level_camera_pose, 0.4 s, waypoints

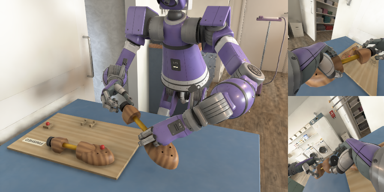R -78 366 735, 60 36 -71, -74 -7 -66, 48, tips 15 14 124, 24 76 125, 6 77 126, -11 41 59. L 19 418 621, -41 69 59, 80 -3 59, 55, tips 14 -11 124, 24 -80 125, 6 -82 126, -10 -43 55. Base. Camera 559, 0 41 91, 100 1 0
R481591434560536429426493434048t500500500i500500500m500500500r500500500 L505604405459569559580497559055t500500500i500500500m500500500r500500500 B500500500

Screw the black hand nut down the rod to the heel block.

R481591434560536429437467430056t500498500i499506500m500505499r501499505 L505604405458569559580498559041t508443478i496532492m499527492
